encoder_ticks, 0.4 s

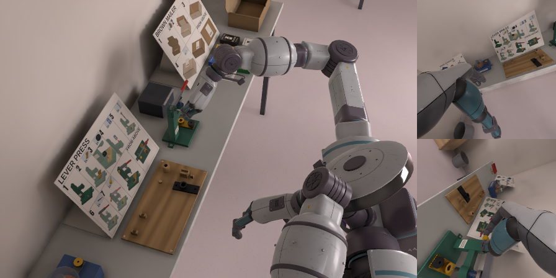R joints 111 94 -61 114 109 -53 -67, 660 -495 174, 56 -18 -81, 31 95 0, 4, tips 22 40 153, 25 73 155, 9 56 79. L joints 161 45 -63 141 110 -107 99, 392 88 346, 0 0 -100, -100 0 0, 119, tips 21 14 152, 30 -130 154, 6 -130 154. Torso joints 279. Base. Camera 497 734 1460, 4 -65 -76, -100 -6 -1
3307,3121,1351,3347,3290,1446,1288,4,22,40,153,25,73,155,9,56,79,3883,2562,1332,3658,3297,833,3174,119,21,14,152,30,-130,154,6,-130,154,279,0,0,2048

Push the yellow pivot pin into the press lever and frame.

3307,3117,1351,3343,3289,1445,1287,0,25,55,149,26,60,151,9,55,80,3883,2562,1331,3658,3297,833,3174,119,21,14,152,30,-130,154,6,-130,154,279,0,0,2048
